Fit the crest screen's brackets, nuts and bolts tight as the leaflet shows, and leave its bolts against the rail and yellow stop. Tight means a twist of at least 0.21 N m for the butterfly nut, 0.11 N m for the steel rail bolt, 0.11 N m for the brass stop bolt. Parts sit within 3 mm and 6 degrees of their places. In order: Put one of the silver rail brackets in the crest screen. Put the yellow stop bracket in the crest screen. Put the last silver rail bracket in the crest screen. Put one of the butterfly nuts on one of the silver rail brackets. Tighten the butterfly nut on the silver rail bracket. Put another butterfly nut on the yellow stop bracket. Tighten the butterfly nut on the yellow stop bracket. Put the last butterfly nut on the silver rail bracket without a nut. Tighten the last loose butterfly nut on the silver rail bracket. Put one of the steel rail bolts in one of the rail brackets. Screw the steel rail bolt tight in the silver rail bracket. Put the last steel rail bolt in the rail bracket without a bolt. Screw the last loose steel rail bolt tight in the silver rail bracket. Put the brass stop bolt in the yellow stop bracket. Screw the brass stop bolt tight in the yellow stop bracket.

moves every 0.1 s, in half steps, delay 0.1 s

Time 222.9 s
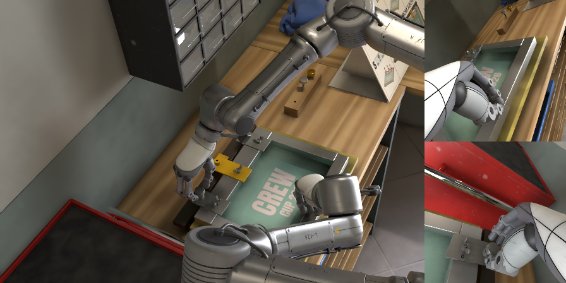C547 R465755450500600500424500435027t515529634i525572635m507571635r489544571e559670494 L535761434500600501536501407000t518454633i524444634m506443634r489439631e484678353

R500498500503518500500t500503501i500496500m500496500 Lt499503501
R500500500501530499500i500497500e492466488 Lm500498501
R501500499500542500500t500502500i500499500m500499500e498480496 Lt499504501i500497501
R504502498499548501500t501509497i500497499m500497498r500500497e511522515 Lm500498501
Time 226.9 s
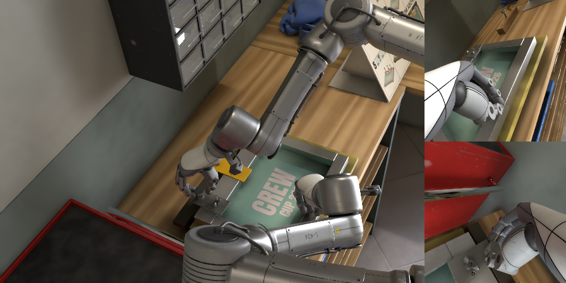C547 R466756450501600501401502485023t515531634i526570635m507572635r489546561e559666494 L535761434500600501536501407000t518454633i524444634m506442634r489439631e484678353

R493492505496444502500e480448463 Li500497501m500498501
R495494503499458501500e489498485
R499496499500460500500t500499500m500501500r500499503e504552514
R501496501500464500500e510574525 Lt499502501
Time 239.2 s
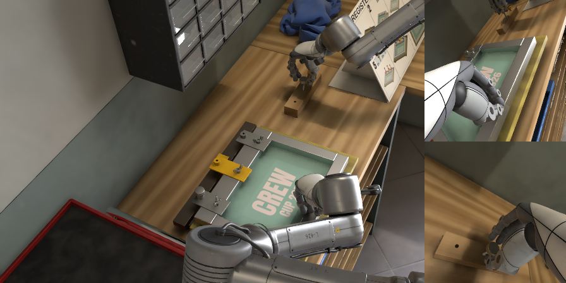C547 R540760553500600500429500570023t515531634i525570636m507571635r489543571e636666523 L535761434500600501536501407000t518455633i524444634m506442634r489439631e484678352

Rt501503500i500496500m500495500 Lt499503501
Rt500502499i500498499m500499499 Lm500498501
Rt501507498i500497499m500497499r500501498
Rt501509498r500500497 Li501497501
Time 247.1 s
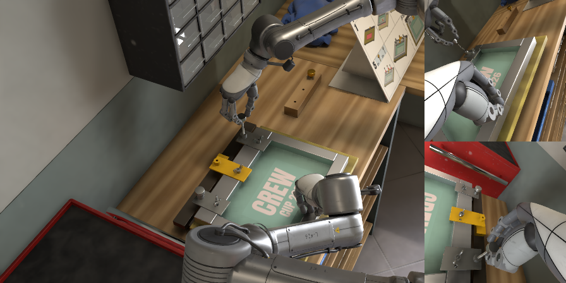C547 R494743500500600500415500448017t516534634i526566635m506568635r489547560e598669519 L535761434500600501536501407000t518455633i524443634m506442634r489439631e484678353

Rt499511497 Li500497501
Rt499511497
Rt499511497 Lt499502501
R500506497t499511497 Lt499501501i500498501
R499516499t499511497 Lt499500500i500499501m500499501
R500526500t499511497i499496499
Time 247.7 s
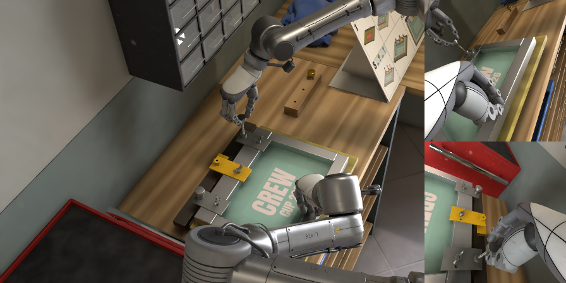C547 R494744500500600500415500448017t516534634i526566635m506568635r489547560e598670519 L535761434500600501536501407000t518455633i524443634m506442634r489439631e484678353

R500532500t499511497 Lt499501501i500498501
R500534500t499511497 Lt499502501m500498501
R499532499t499511497e489516498
R499526499t499511497e490512496 Lt499503501i501497501
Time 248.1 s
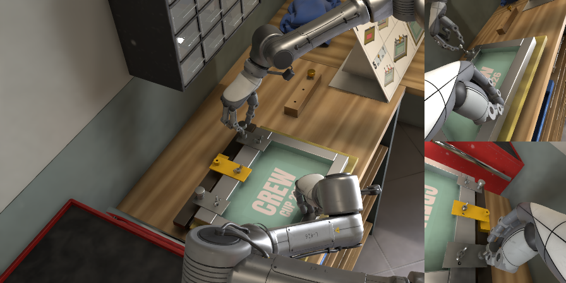C547 R494752500500600500415501448017t516534634i526566635m506568635r489547560e597674519 L535761434500600501536501407000t518455633i524443634m506442634r489439631e484678353

R499518499t499511497e491510498
R500512500t499511497e494510497
Rt499511497 Lt499504501
R499502499501510501500t499511497m500495498
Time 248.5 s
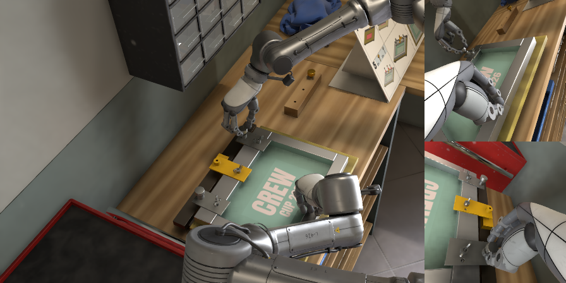C547 R494755500500600500415500448017t516533634i526566635m506566634r489547560e596675519 L535761434500600501536501407000t518455633i524443634m506441634r489439631e484678352

R497502500500524500500t499512497
R499502501500542500500t499512497
R500502500500558500500t499512497e513494504 Lt499502501
R500502497500566500500t499512497 Lt499501501i500498501
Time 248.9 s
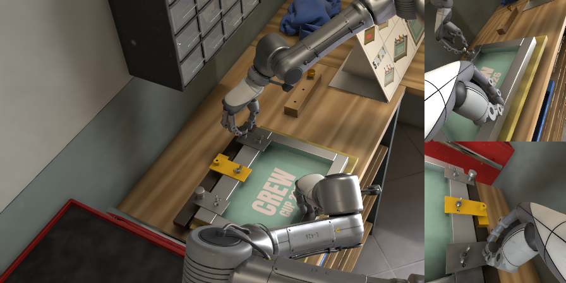C547 R494755500501600500403501475017t516533634i526566635m507566634r489547560e598671519 L535761434500600501536501407000t518455633i524443634m506442634r489439631e484678352

R500502497501576501500t499512497
R499502499500586503500t499512497 Lt499502501
R499502499500594503500t499512497 Lt499503501i500497501
R499502499501600501500t499512497
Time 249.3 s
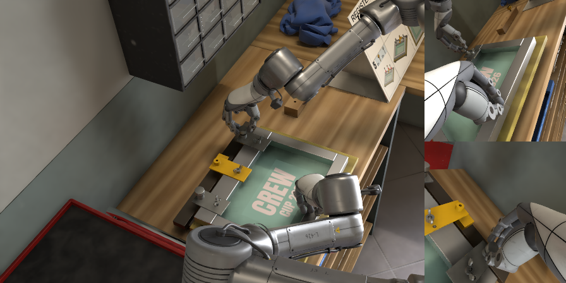C547 R494755500500600499406501535017t516533634i526566635m506567634r489547560e599680520 L535761434500600501536501407000t518455633i524443634m506442634r489439631e484678352

R499502499501602501500t499512497
R499502499501602501500t499512497e423522469 Lt499504501
R499502499501602499500t499512497 Li501497501
R499502499501602499500t499512497
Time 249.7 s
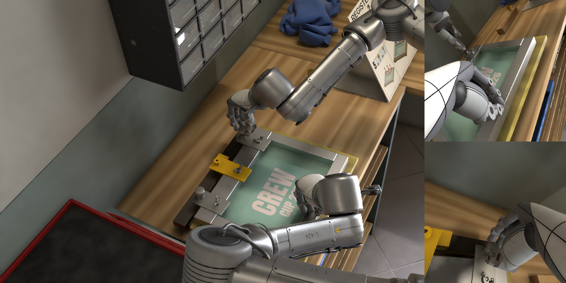C547 R493755500499600499456501590017t516533634i526566635m506566634r489547560e585685514 L535761434500600501536501407000t518455633i524443634m506442634r489439631e484678353

R499502499503602497500t500513496e412524448
R499502499503604497500t499512497 Lt499502501i500498501
R500502497503604497500t499512497e417496439 Lt499501500
R501502499500600497500t499512497 Lt499500500i500499501
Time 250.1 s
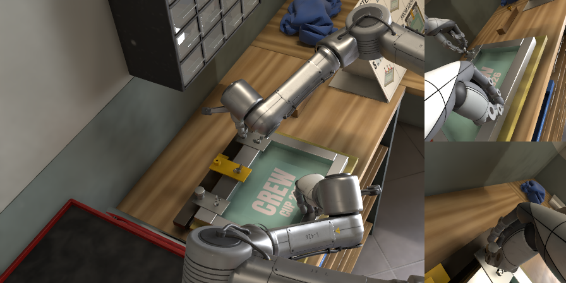C547 R493755500499600500530501595017t516533634i526566635m506567634r489547560e569688504 L535761434500600501536501407000t518455633i524443634m506442634r489439631e484678353

R501502499501570499500t499512497
R501502499501532499500t499512496 Lm500499501
Rt499512496e478448483 Lt500499500
Rt499512496i499495498
